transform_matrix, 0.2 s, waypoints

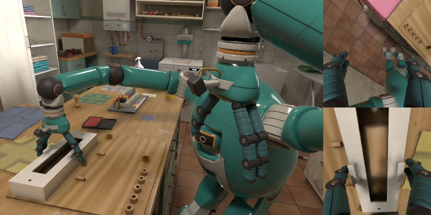R 625 -172 54, -1 0 -100, 79 -62 -1, 126, tips 0 -74 146, 12 72 146, -12 72 146. L 369 296 292, 0 0 -100, 0 -100 0, 126, tips 0 75 145, 12 -74 147, -12 -74 147. Base. Camera 617 531 485, -44 -82 -36, -89 45 5
right matrix: 0.617 0.787 -0.006 0.625 0.787 -0.617 0.004 -0.172 0.000 -0.007 -1.000 0.054; gripper: 0.126; thumb: 0.000 -0.074 0.146; index: 0.012 0.072 0.146; middle: -0.012 0.072 0.146
left matrix: 1.000 0.003 0.003 0.369 0.003 -1.000 -0.002 0.296 0.003 0.002 -1.000 0.292; gripper: 0.126; thumb: 0.000 0.075 0.145; index: 0.012 -0.074 0.147; middle: -0.012 -0.074 0.147
base: 0.000 0.000 0.000

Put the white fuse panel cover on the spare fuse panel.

right matrix: 0.617 0.787 -0.005 0.625 0.787 -0.617 0.004 -0.172 0.000 -0.007 -1.000 0.054; gripper: 0.119; thumb: 0.000 -0.069 0.146; index: 0.012 0.066 0.146; middle: -0.012 0.066 0.146
left matrix: 1.000 0.003 0.003 0.369 0.003 -1.000 -0.002 0.295 0.003 0.002 -1.000 0.292
